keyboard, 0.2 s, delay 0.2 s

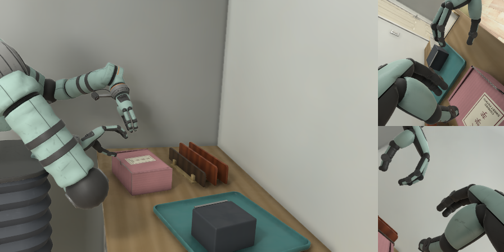R -193 355 1109, 80 48 36, 43 -88 22, 50, tips 13 8 105, 18 71 105, 3 71 105. L -176 334 1232, 28 96 -3, -43 15 89, 28, tips 13 -19 105, 18 -60 105, 3 -60 105. Base. Camera 1371, 1 25 97, 100 -5 0

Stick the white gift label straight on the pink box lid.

esc
